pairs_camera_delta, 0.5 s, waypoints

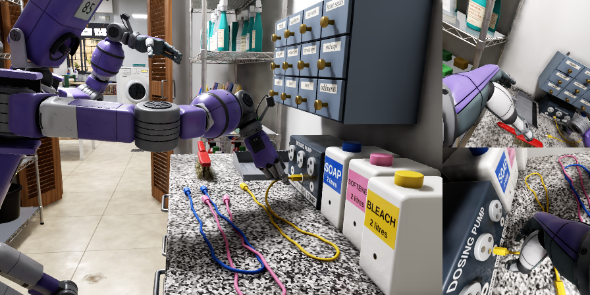R 172 71 972, 56 65 51, 4 59 -80, 30, tips 15 15 124, 15 78 125, 6 43 74, -10 41 65. L -205 -336 1300, 52 65 -55, -80 14 -58, 96, tips 15 12 123, 21 -106 124, 4 -106 125, -13 -107 122. Base. Camera 338, 2 -98 -21

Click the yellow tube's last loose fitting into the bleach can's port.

R: position x=-33 y=-15 z=-11 rotation rx=-3.0 ry=-17.1 rz=-8.0 grip=-1 thumb thumb_x=+0 thumb_y=+0 thumb_z=+0 index index_x=+1 index_y=+0 index_z=+1 middle middle_x=+0 middle_y=+0 middle_z=+1 ring ring_x=+0 ring_y=+0 ring_z=+0 | L: position x=+0 y=+0 z=+0 | base forward=+0 left=+0 turn_left=+0.0
